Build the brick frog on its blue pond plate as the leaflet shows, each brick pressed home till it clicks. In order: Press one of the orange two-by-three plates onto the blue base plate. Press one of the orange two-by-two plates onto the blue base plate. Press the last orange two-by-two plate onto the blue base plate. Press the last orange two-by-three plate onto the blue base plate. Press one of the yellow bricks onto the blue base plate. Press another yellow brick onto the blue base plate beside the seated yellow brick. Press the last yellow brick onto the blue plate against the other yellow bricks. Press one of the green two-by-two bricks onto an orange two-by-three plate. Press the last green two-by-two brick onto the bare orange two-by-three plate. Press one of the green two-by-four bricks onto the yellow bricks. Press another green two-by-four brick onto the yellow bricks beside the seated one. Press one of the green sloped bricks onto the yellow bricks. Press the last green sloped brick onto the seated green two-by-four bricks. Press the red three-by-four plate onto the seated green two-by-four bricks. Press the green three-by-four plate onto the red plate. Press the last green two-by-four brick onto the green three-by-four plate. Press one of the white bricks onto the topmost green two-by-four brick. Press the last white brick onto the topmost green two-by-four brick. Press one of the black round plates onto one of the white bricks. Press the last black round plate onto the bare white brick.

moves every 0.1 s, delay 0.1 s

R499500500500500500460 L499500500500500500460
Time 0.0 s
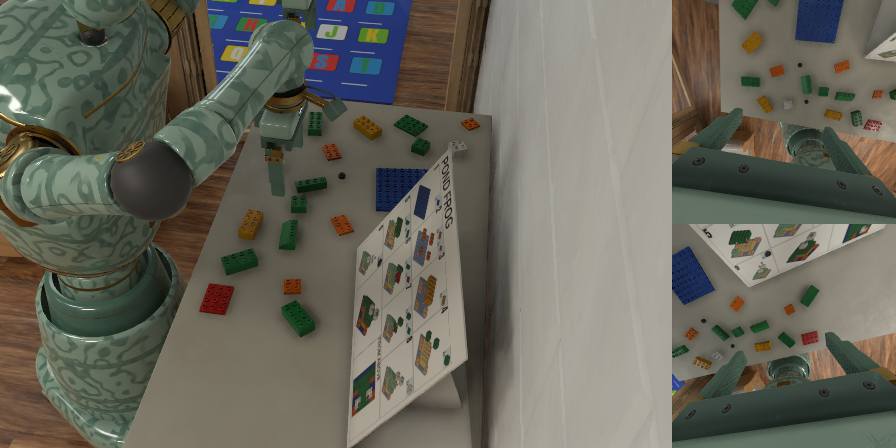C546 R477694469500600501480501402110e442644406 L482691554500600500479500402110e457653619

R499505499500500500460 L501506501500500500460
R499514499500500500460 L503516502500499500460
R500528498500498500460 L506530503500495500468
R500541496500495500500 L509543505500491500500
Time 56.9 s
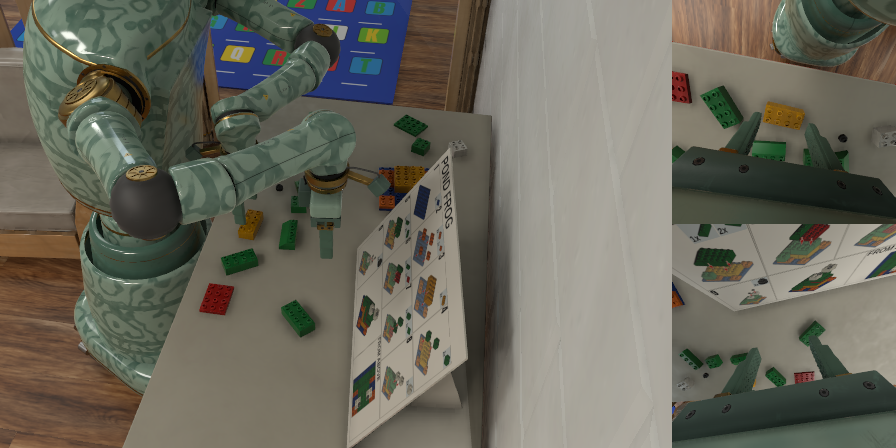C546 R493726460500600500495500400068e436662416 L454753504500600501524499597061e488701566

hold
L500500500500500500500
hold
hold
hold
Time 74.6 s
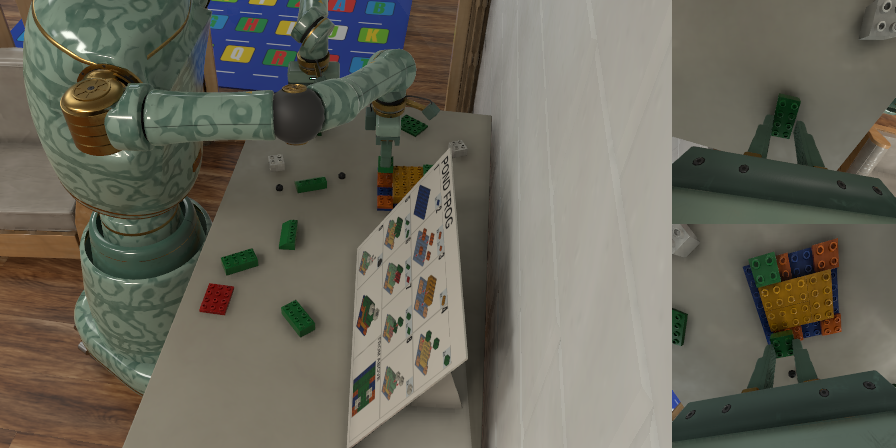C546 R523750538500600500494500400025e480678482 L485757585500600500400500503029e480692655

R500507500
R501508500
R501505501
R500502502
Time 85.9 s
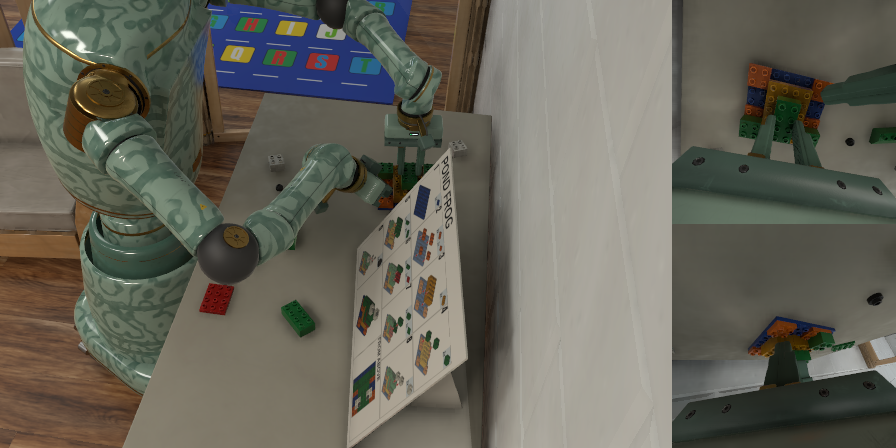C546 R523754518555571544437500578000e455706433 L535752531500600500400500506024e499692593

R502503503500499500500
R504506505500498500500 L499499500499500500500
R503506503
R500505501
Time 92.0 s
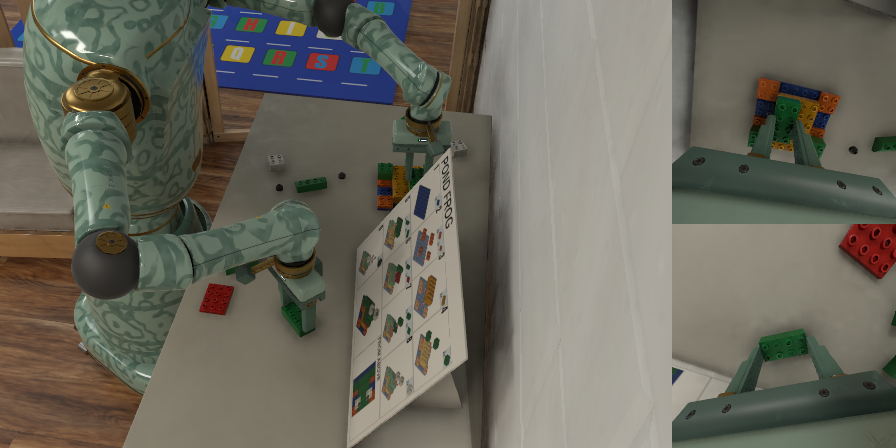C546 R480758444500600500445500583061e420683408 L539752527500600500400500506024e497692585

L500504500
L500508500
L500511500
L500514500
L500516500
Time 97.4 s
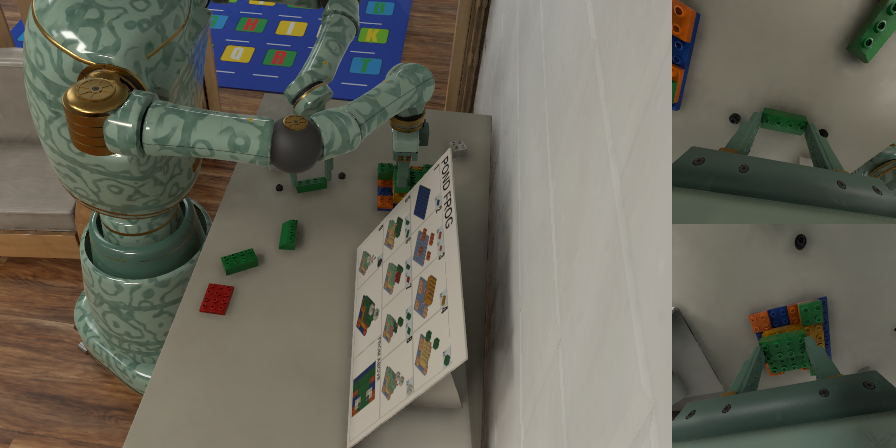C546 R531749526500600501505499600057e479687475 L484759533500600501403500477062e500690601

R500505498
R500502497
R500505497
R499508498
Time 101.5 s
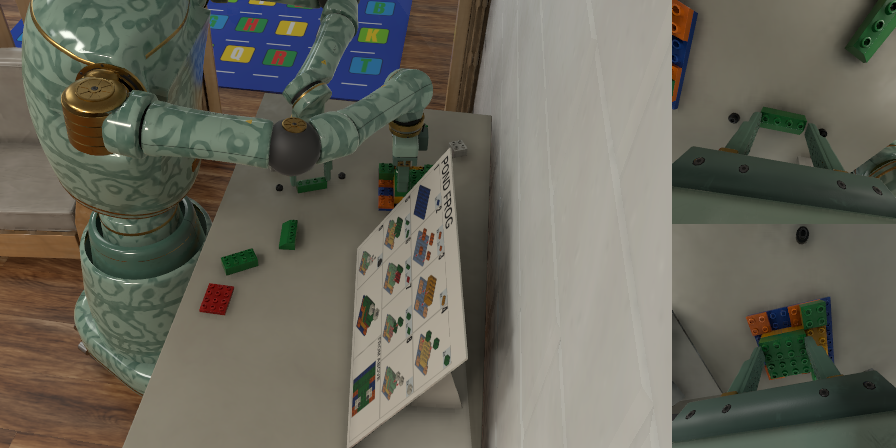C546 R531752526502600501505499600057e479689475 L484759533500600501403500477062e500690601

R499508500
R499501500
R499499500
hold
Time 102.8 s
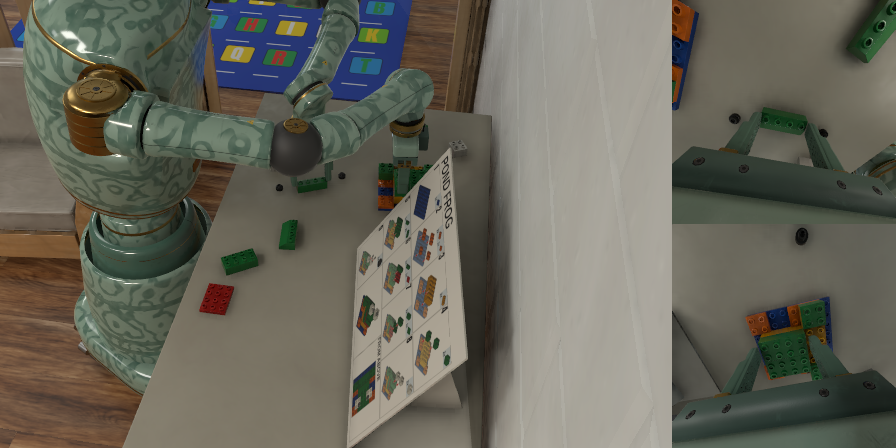C546 R531752526501600501505499600068e479689475 L484759533500600501403500477061e500689601

L500499500500500499460
L500499500500500499490
R499495500 L499500500500500500490
R498486499 L499500500500500500490
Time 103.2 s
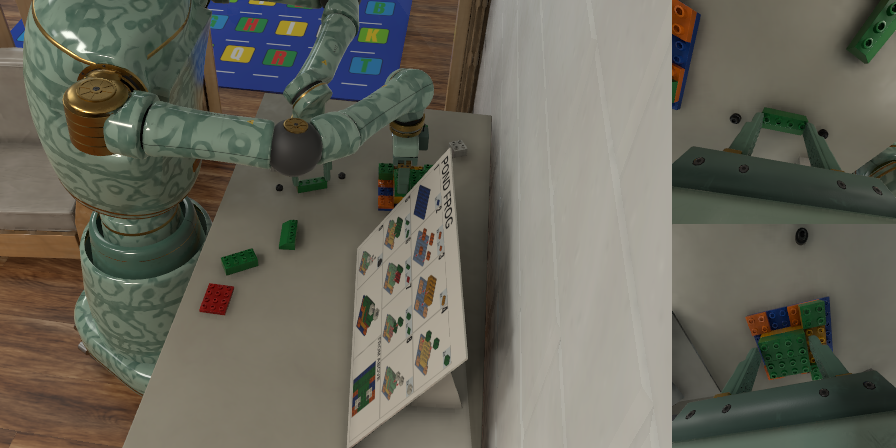C546 R531752526501600501505499600068e479689475 L484759533501600501403501477056e500689601

R491479493
R479477482
R468482472
R462491467
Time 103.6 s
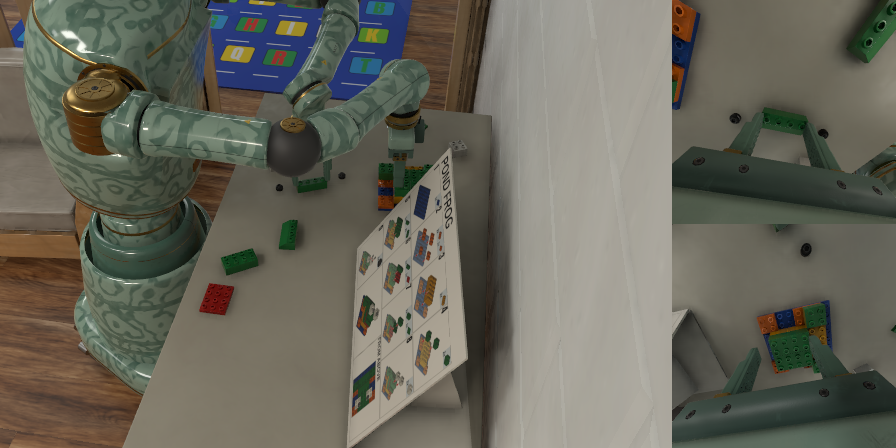C546 R527744523501600501505499600068e478684467 L484759533501600501403501477056e500689601

R459499466
R459504466499500501500e479506456
R458506466499500502500
R458506466
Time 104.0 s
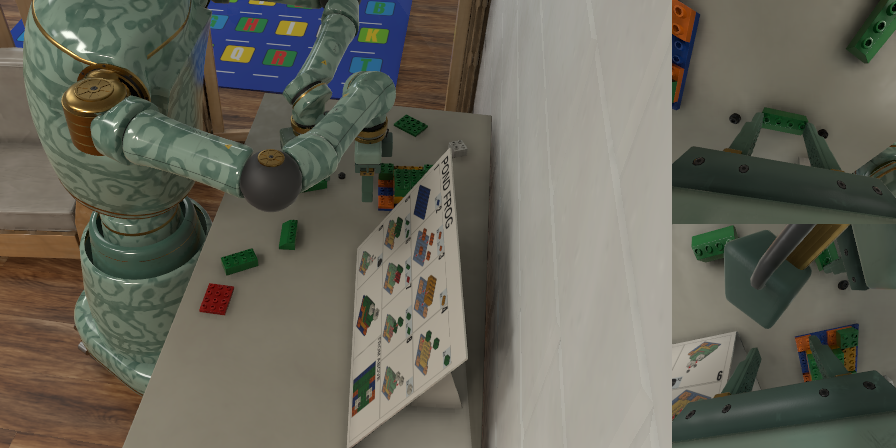C546 R508743507502600501505499600068e468684442 L484759533501600501403501477056e500689601

R459507465 L500495500
R459507465 L501486500
R461506467 L509477501500502500500e501489506
R463506470 L524472503500505500500
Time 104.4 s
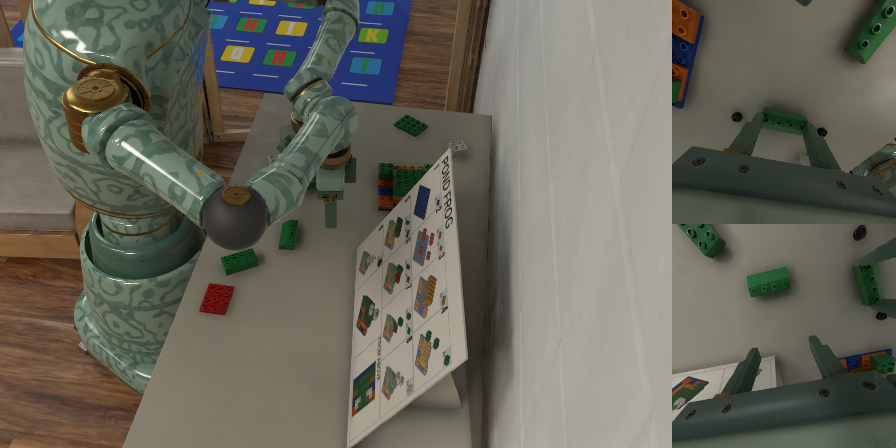C546 R493745494501600501505499600068e458686430 L484756533501600501403501477056e500687601

R470505476 L538473505500507500500
R479504483499500501500 L546478505500508500500
R488502490 L550483505500507500500
R495501496 L551487505500507500500
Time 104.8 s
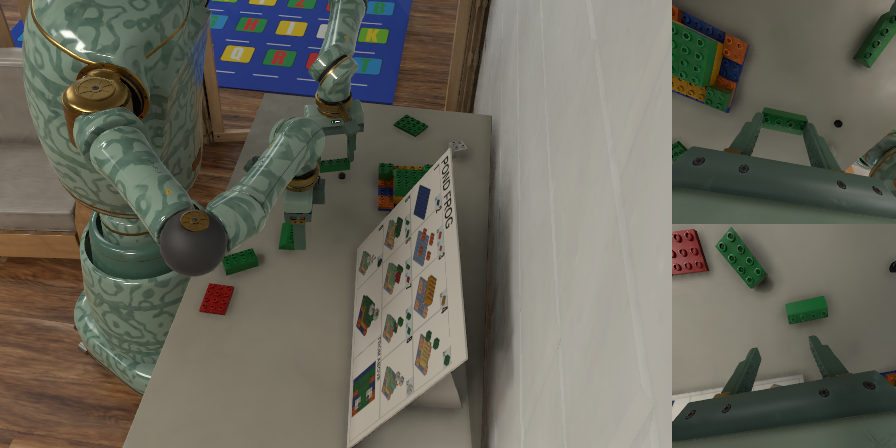C546 R480748483501600500505500600068e446686420 L499745534500600500401500486056e500682606

L551488505500508499500
L551490505500508499500
L549494504500507499500
L545501503499507499500
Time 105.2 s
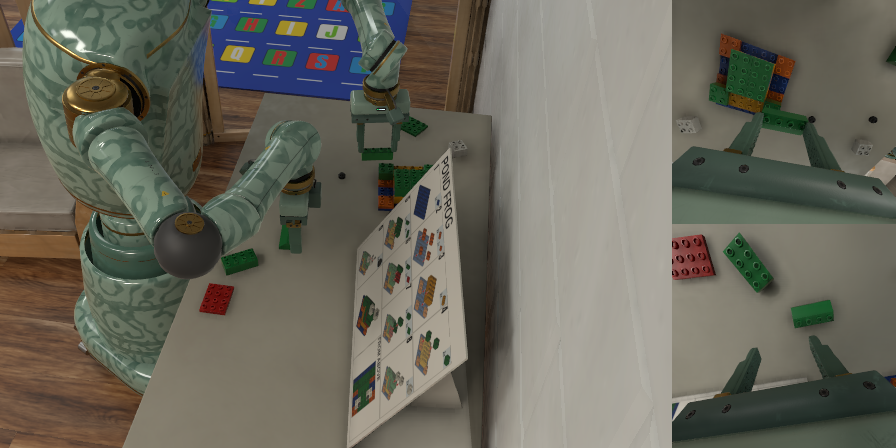C546 R479748482500600500505500600068e445686419 L524740537499600500400499499056e500682603

L533507503499505499500
L517513502500503499500
L504512500
L500506499
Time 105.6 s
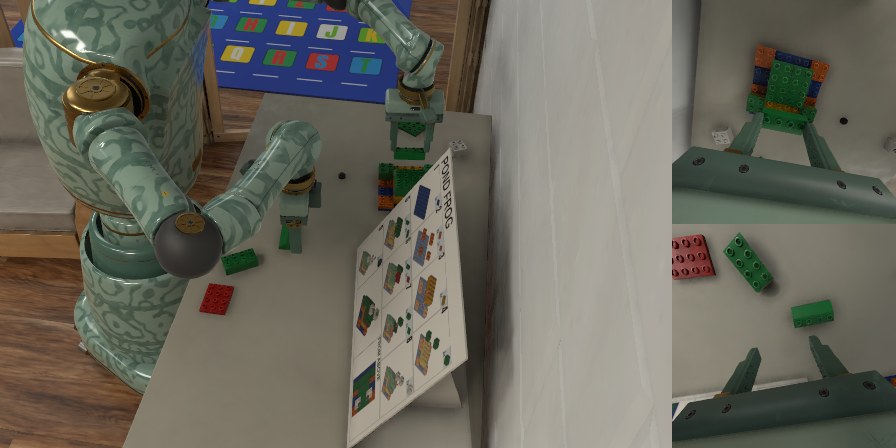C546 R479748482500600500505500600068e445686419 L535744538499600500400499506056e500686600

L499501500500500499500
hold
hold
hold
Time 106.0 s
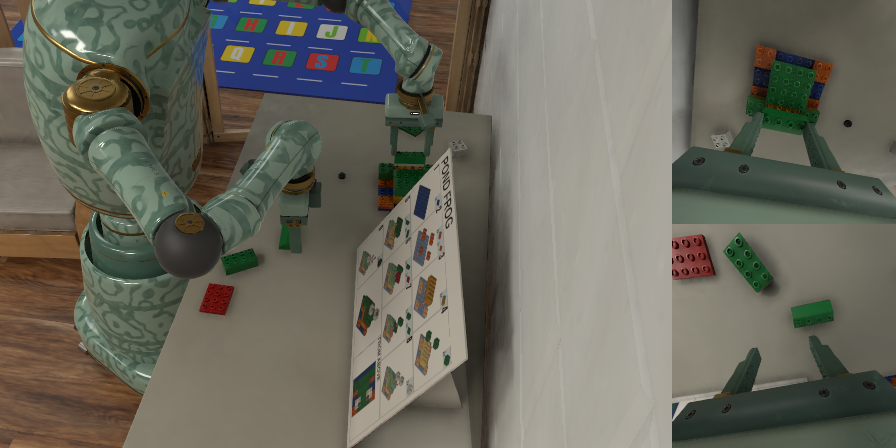C546 R479748482500600500505500600068e445686419 L535744538500600500400500506056e500687600

L499504501501500501500
L499508502501500502500
L499510501
L500509500
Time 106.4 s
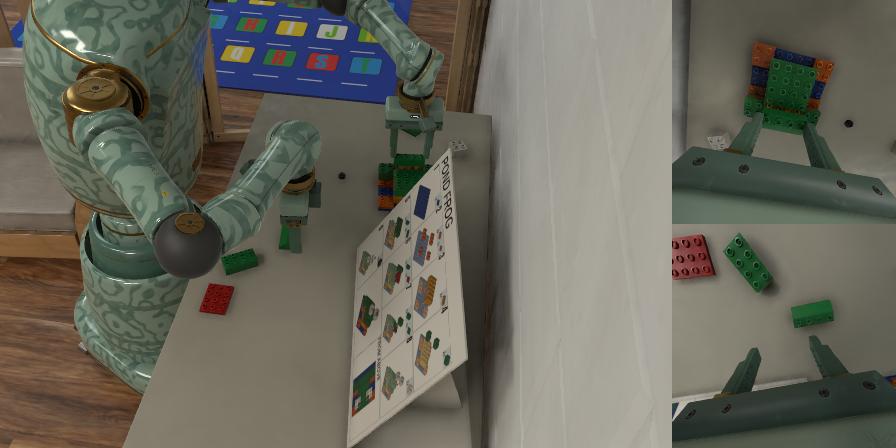C546 R479748482500600500505500600068e445686419 L535747538498600501400498506056e500688599

L500510499
L499511498
L500507498
L501502499
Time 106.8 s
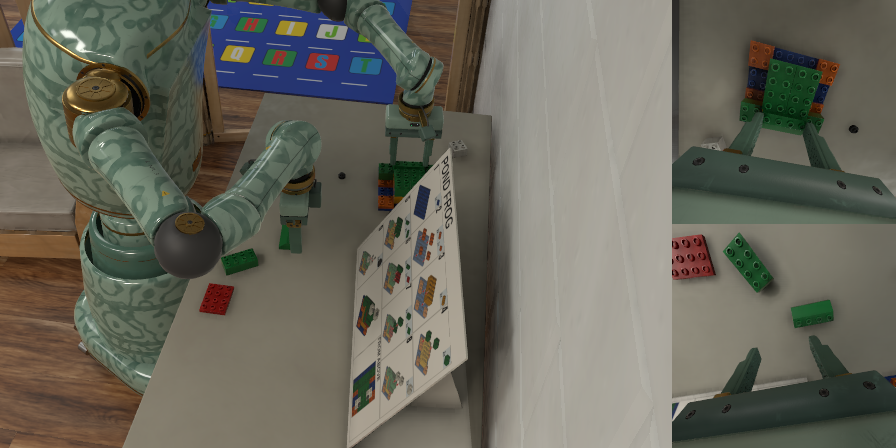C546 R479748482500600500505500600068e445686419 L535751537498600501400498506056e499691598

L501502500500499498500
hold
L500503500500500498500
hold
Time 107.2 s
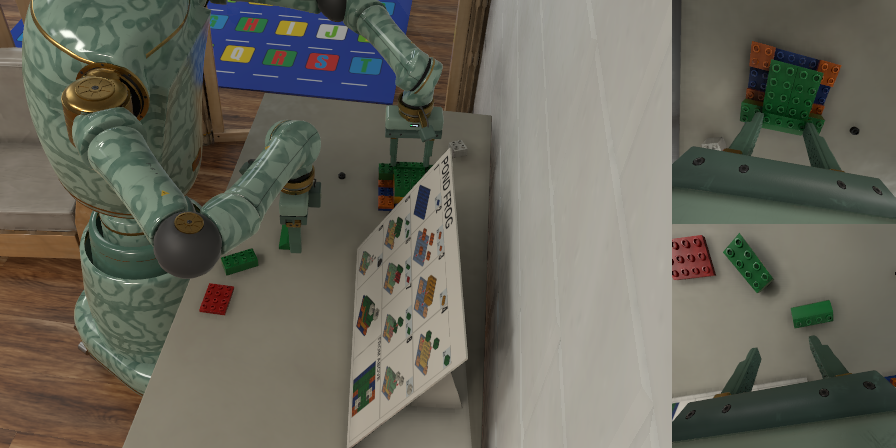C546 R479748482500600500505500600068e445686419 L535751537499600501400499505056e499691598

hold
L500500500
L500497501
L500497501500500500500
L500497501500500502500
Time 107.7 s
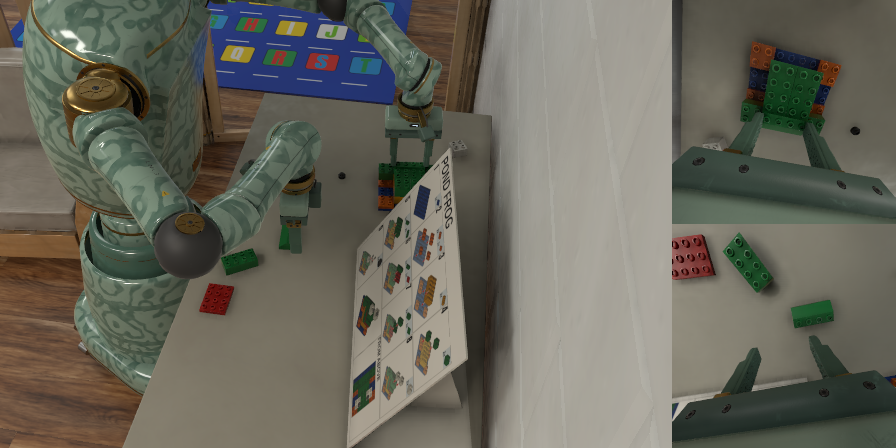C546 R479748482500600500505500600068e445686419 L535751537500600501400500505056e499690599

L500500500
L500503499
L500503499
L501501500
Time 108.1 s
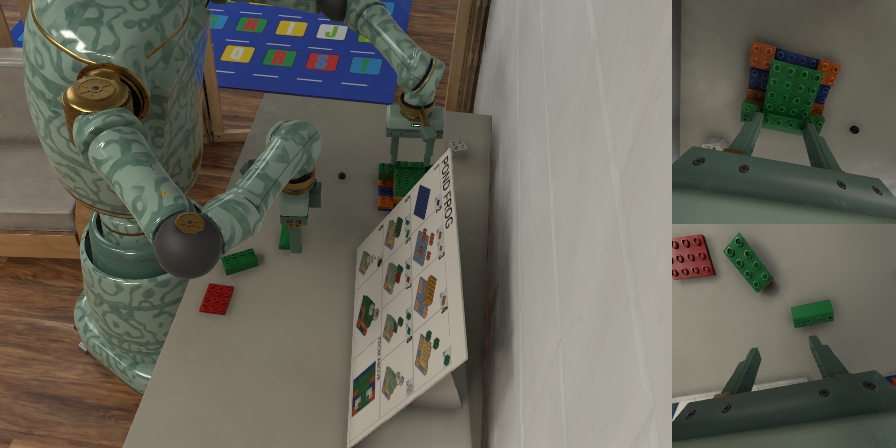C546 R479748482500600500505500600068e445686419 L536751537498600501400498505056e499691598

L501501500500500499500
L500501500500500498500
L499501500
hold
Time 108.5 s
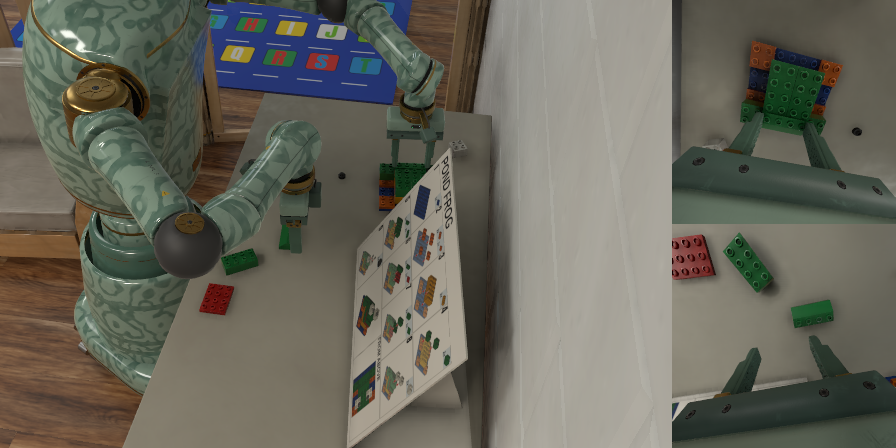C546 R479748482500600500505500600068e445686419 L536752537500600501400500506056e499691598

L499501500500500500500
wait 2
L499505501
L499509501
L500512502
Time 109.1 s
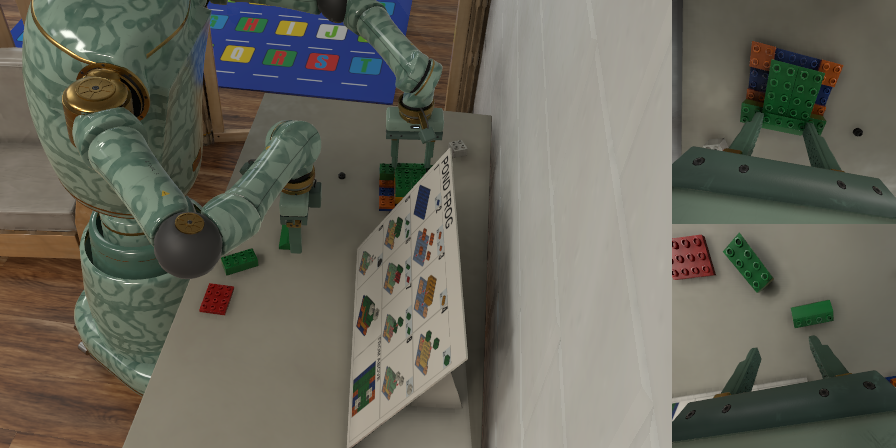C546 R479748482500600500505500600068e445686419 L536752537500600501400500506056e499691598

L500516503
L500518503
L500520503
L500521503
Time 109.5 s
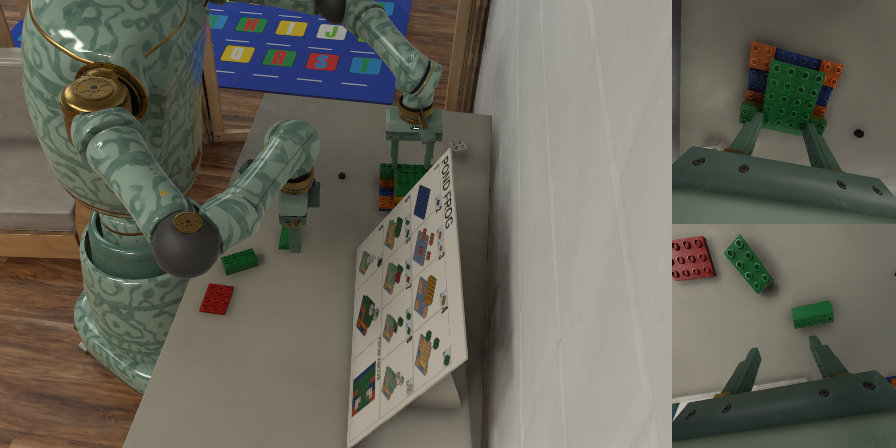C546 R479748482500600500505500600068e445686419 L536753537500600500400500506056e499692598

L500519503
L499510502
L499502502
L499500501
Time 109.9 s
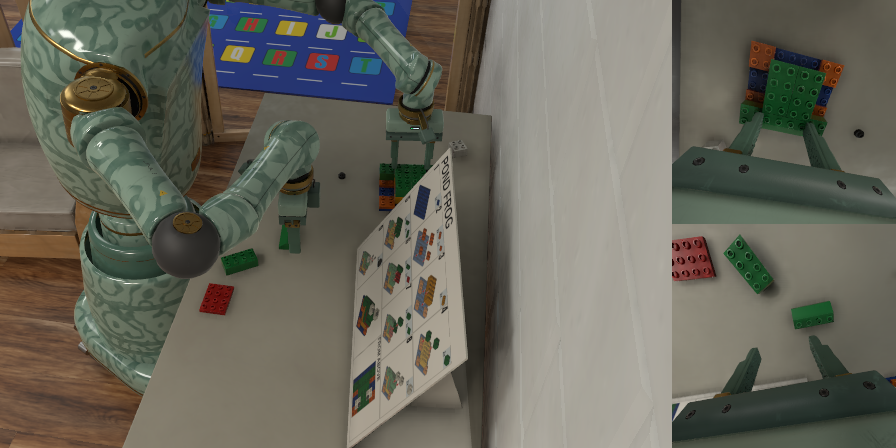C546 R479748482500600500505500600068e445686419 L536753537500600500400500506056e499692598

hold
hold
hold
R499500500500500500494 L500500500500500500511
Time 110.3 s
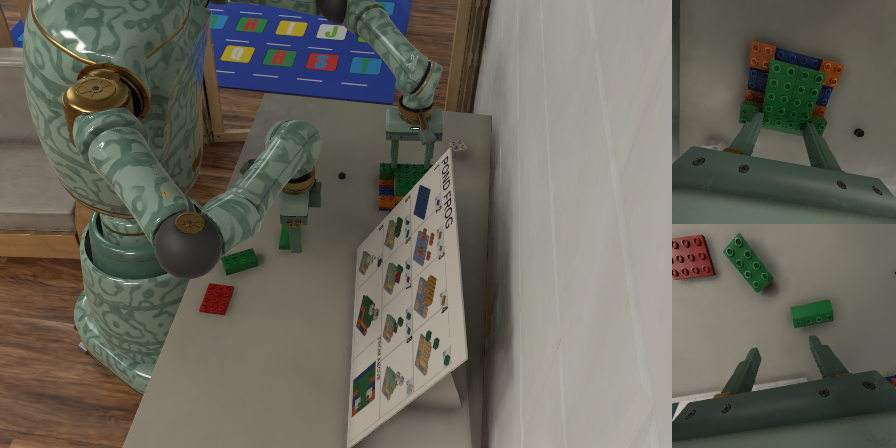C546 R479748482500600500505500600068e445686419 L536753538500600501400500505056e499692598

hold
hold
hold
R499500502 L499497501
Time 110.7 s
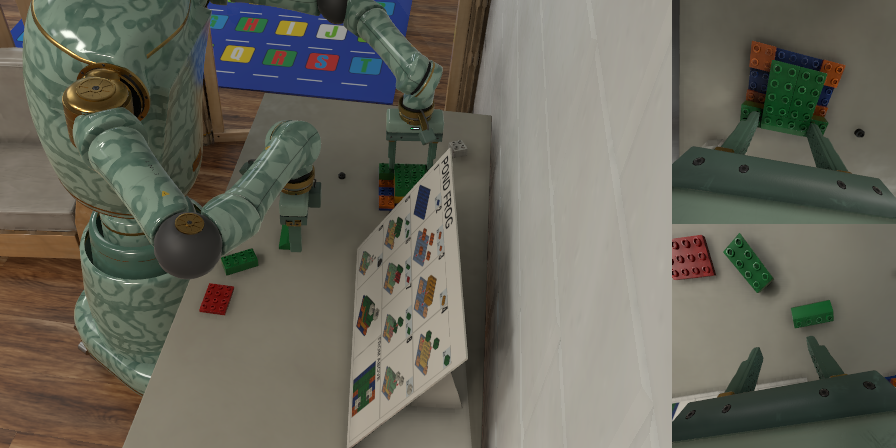C546 R479748482500600500505500600062e445686419 L536753537500600501400500505067e499692598

R497500509 L498489501
R494501518 L494481503
R491503527500501500500 L479481511
R489507532500502500500 L463485521
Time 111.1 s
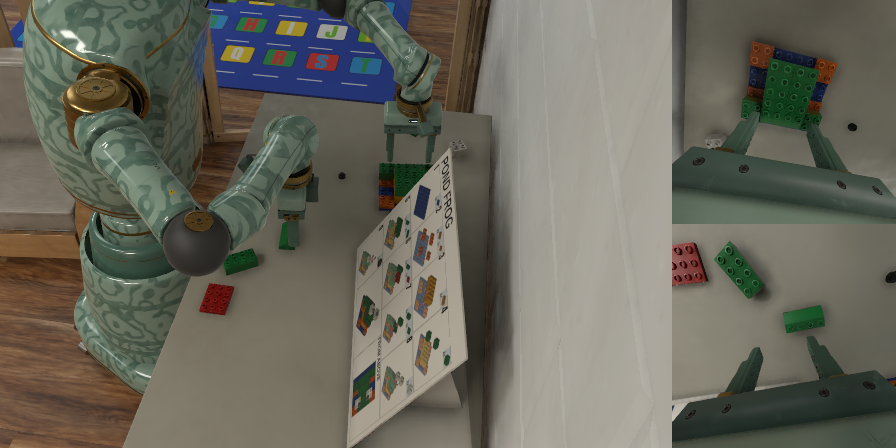C546 R478748487500600500505500600062e448687421 L534748538500600501400500505067e500689600

R491511523 L453493526
R496513510 L450500527
R499509502 L449505526500500501500
R500503500 L451506526
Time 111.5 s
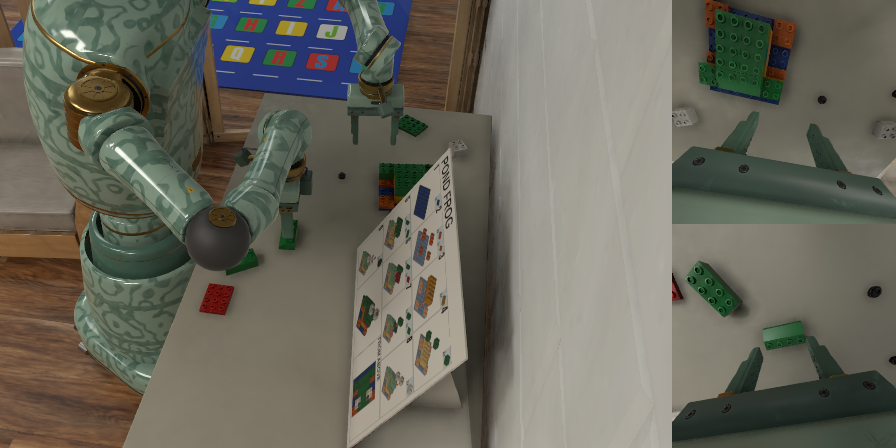C546 R475753495500600500507500600062e454691427 L512746550501600500400501505067e498686621

L454506525
L457506523
L468505517
L479504511500500501500
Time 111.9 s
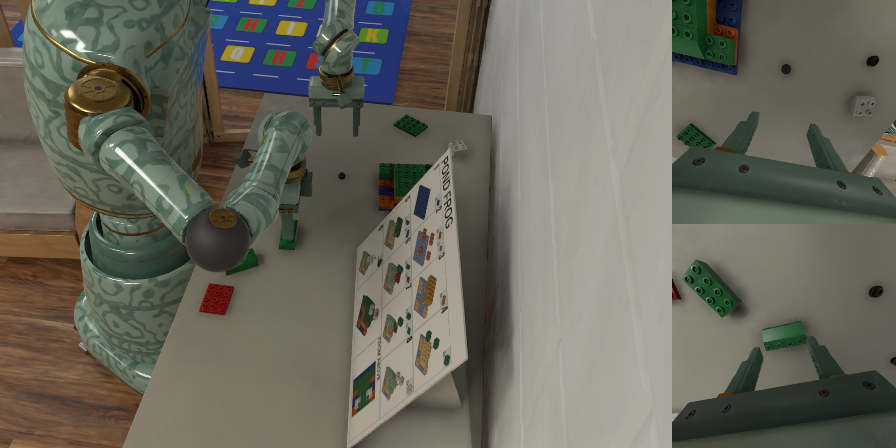C546 R475753495500600500507500600062e454691427 L495748560501600500400501505067e495686631

L489502505
L495500502
hold
hold
